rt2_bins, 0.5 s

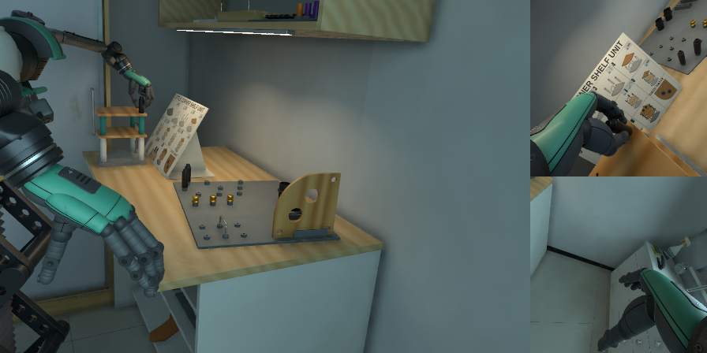R 401 -548 1035, 0 0 -100, 100 0 0, 96, tips 15 -12 123, 21 106 124, 4 106 125, -13 107 122, -28 104 102. L 239 736 1040, 2 4 -100, -100 1 -2, 12, tips 17 -34 124, 25 -59 125, 7 -62 125, -10 -43 56, -22 -41 51. Base. Camera 520 -1010 1303, 12 95 -29, 99 -10 8

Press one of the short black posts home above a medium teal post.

0 128 128 128 128 128 128 0 128 128 128 128 128 128 128 128 128 128 128 128 128 128 128 128 128 128 128 128 128 217 126 156 141 131 114 133 129 113 134 128 128 128 128 128 128 128 128 128
